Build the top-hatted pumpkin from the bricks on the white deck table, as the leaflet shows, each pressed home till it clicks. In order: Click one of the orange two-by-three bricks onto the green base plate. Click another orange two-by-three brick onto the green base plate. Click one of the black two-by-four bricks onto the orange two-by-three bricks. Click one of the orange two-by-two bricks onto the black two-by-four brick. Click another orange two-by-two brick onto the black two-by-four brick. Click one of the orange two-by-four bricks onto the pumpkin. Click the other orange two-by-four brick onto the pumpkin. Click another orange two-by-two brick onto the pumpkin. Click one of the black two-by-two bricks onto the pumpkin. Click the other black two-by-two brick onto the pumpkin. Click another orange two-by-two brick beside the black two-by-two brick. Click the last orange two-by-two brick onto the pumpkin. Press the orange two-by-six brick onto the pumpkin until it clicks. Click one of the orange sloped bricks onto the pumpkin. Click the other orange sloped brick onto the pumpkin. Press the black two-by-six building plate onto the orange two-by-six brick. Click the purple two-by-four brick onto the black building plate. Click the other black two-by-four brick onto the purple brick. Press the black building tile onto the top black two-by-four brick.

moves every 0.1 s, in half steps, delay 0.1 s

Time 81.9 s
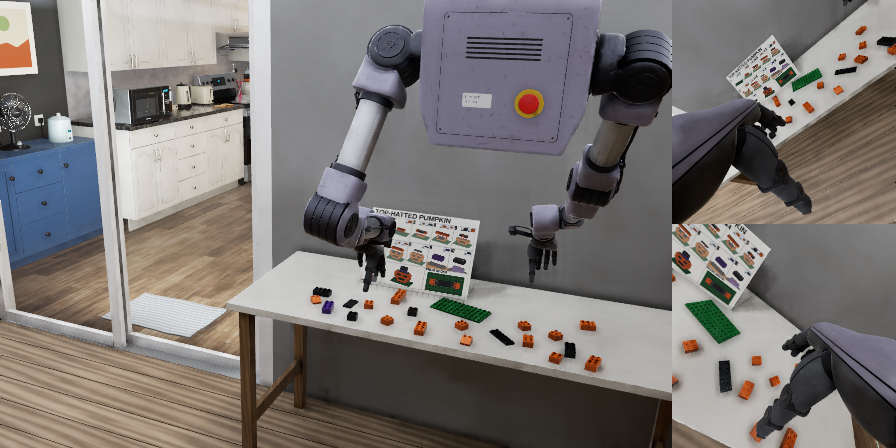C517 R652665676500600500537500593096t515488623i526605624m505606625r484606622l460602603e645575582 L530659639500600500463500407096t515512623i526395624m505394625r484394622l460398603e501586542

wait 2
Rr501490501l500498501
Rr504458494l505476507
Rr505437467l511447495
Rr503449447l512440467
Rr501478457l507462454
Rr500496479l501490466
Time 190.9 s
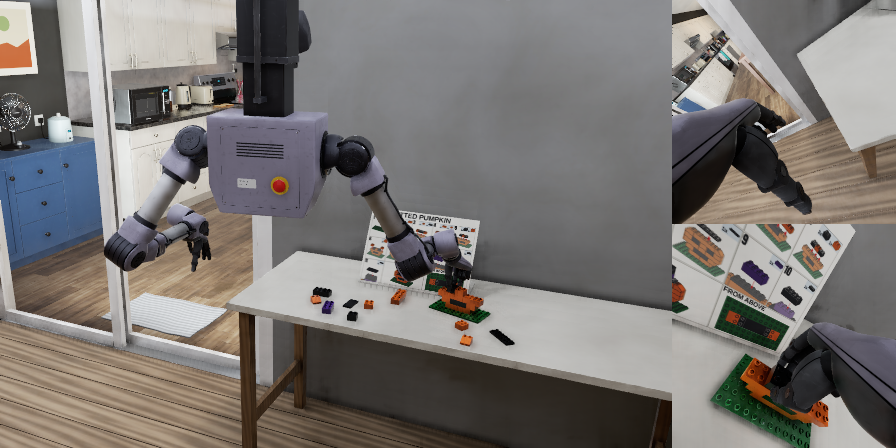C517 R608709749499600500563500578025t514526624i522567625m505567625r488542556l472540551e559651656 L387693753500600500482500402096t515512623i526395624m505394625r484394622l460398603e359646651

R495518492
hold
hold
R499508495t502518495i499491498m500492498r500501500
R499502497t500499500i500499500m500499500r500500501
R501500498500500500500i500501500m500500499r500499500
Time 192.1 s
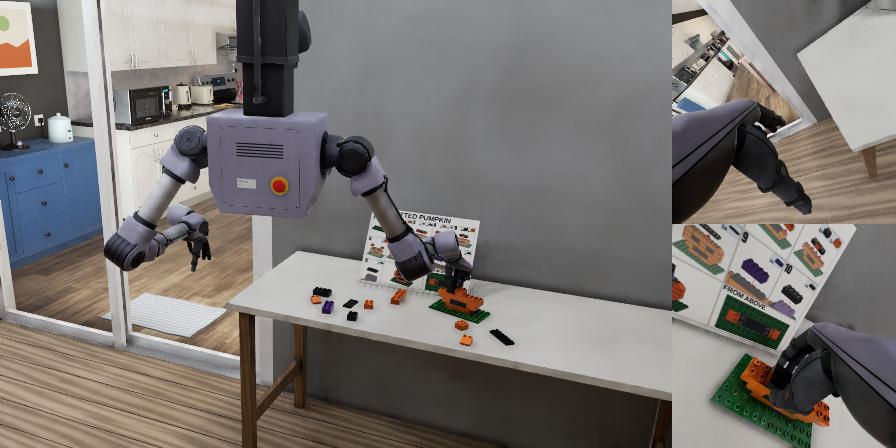C517 R609709749499600500563500578035t514521624i523571626m505571625r488541556l472540551e560651656 L387693753500600500482500402096t515512623i526395624m505394625r484394622l460398603e359646651

Rt501497500m500504500r500500507l501498506
Rr500500506l500499504
Rm500499500l500500503
Rl500500502
hold
hold
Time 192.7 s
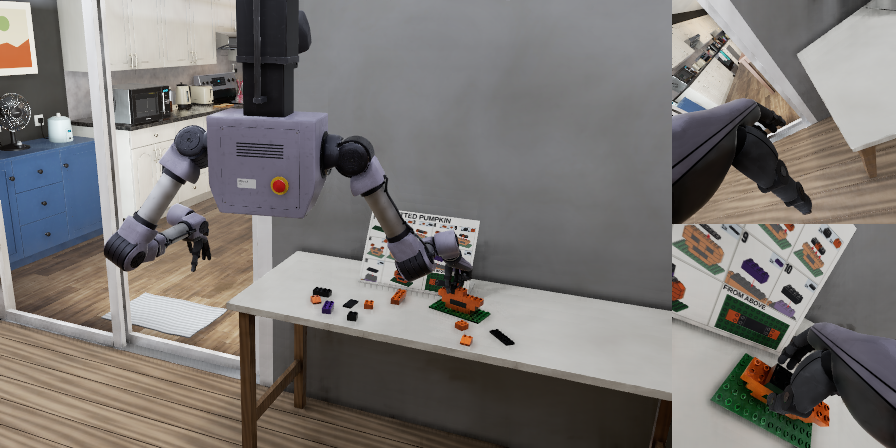C517 R609709749499600500563500578045t515517624i523577626m505576625r489540565l473538559e560651656 L387693753500600500482500402096t515512623i526395624m505394625r484394622l460398603e359646651

R499486502500498500500r500500501
R496470500500494500500
R489456496500486500500
R476452490500476500500
R451464485500462500500
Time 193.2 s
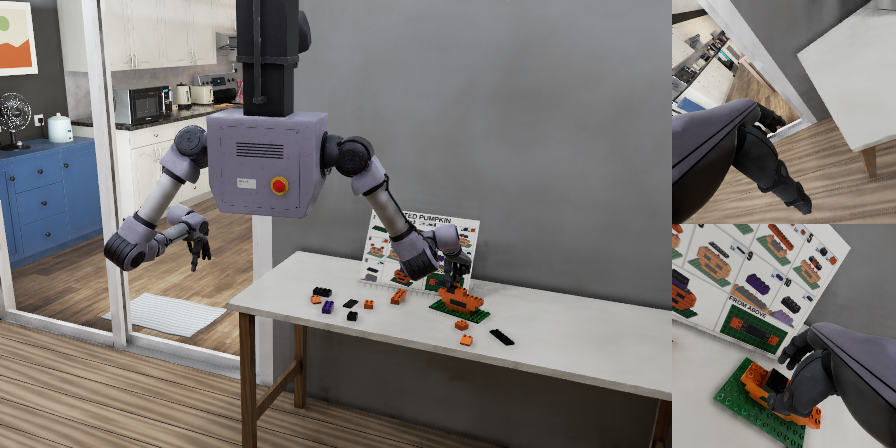C517 R607702748499600500557500582044t515517624i523577626m505576625r489540566l473537559e562649653 L387693753500600500482500402096t515512623i526395624m505394625r484394622l460398603e359646651

R429480479500450500500
R410498472499442502500
R400510468499436502500
R395518470501432503500
R393522469501430503500
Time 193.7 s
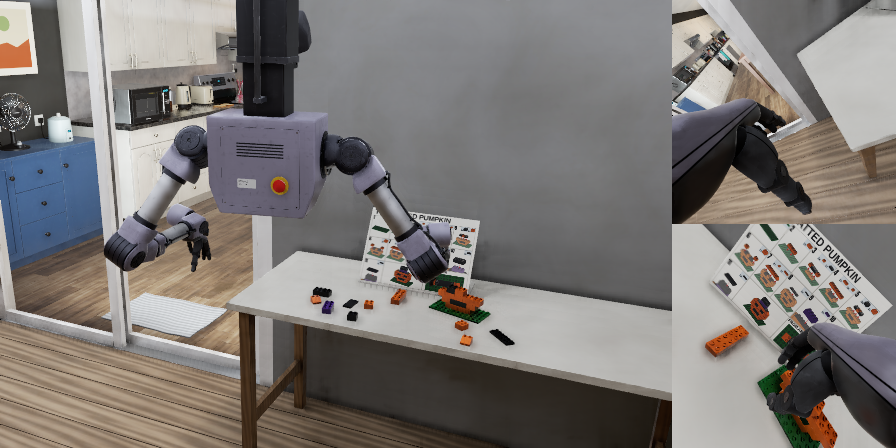C517 R585700742500600500511500599044t515517624i523577626m505576625r489540566l473537559e566645640 L387693753500600500482500402096t515512623i526395624m505394625r484394622l460398603e359646651

R391526468501432503500
R394526467501432503500
R393526469501432503500
R395524470500432500500
R393524469500432500500
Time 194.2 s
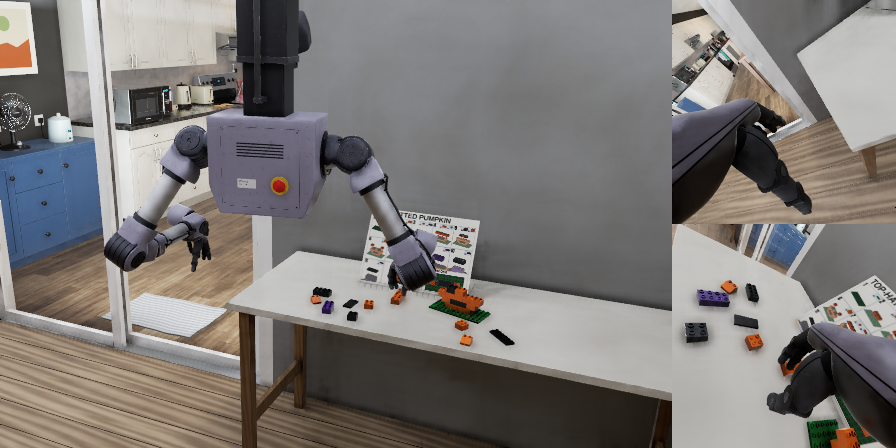C517 R557706733500600500450500587044t515517624i523577626m505576625r489540566l473537559e558649635 L387693753500600500482500402096t515512623i526395624m505394625r484394622l460398603e359646651

R393524469499432502500
R396524471499434502500
R401524471499436502500
R414520477499446502500
R432516481499456502500
